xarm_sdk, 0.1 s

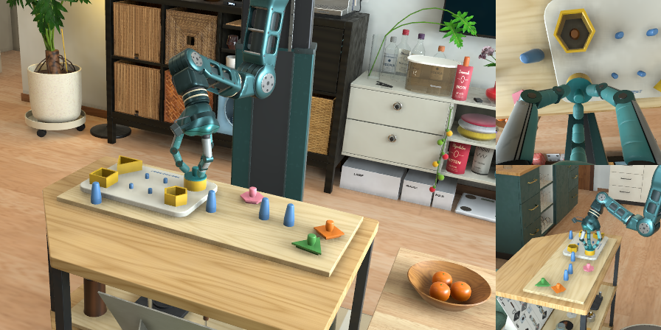R 390 -143 80, 0 0 -100, -75 -66 0, 31, tips 0 -23 152, 20 12 152, -21 12 153. Base. Camera 1721 159 647, -92 -12 -38, -16 98 7
arm.set_servo_cartesian([390.2, -143.1, 79.5, 179.9, -0.3, -48.7])
arm.set_gripper_position(176)
arm.move_thumb(0.0, -23.3, 152.4)
arm.move_index(20.2, 11.7, 152.2)
arm.move_middle(-20.9, 12.1, 153.0)
base.move(0.0, 0.0, 0.0)

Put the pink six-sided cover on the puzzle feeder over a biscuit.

arm.set_servo_cartesian([390.2, -140.0, 96.8, 180.3, -1.0, -48.2])
arm.set_gripper_position(175)
arm.move_thumb(0.0, -23.1, 152.3)
arm.move_index(20.1, 11.8, 152.2)
arm.move_middle(-20.3, 12.3, 153.0)
base.move(-0.1, 0.0, 0.0)
